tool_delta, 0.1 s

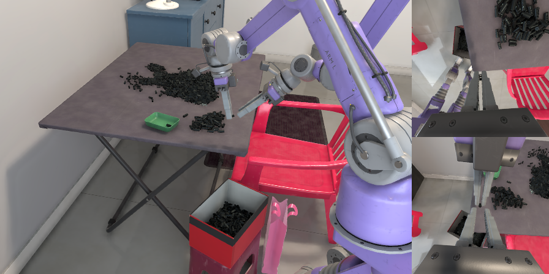R 134 540 1016, -70 70 14, 21 2 98, 19. L 94 555 1023, 22 97 -7, 21 3 98, 6. Camera 1328, 2 53 85, 100 -3 0

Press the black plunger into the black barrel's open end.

R500500500 L500500500500500500501
